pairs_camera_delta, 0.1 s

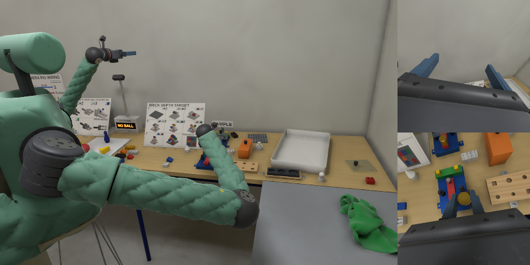R 82 91 1435, 26 43 87, 95 4 -30, 29. L -410 -457 1524, 62 -29 73, 78 20 -59, 110. Base. Camera 767, -9 -92 -39

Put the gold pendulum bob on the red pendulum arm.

R: position x=-37 y=+6 z=+14 rotation rx=+0.0 ry=-0.1 rz=+0.1 grip=-10 | L: position x=+0 y=+0 z=+0 | base forward=+0 left=+0 turn_left=+0.0
